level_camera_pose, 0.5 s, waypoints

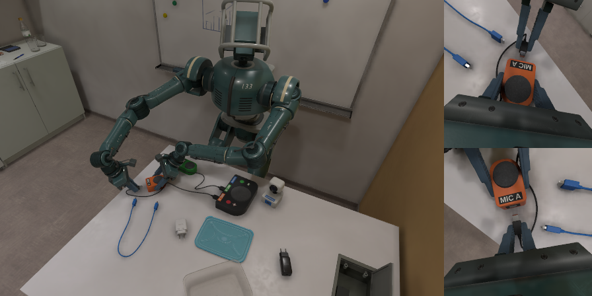R -351 884 780, 40 91 14, 36 -1 -93, 15. L -266 885 813, -62 74 -24, -36 0 93, 56. Base. Camera 907, 2 64 77, 100 -3 0
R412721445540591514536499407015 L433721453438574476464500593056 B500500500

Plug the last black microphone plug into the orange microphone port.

R417721447540591514536499407000 L433721453438574476464500593046
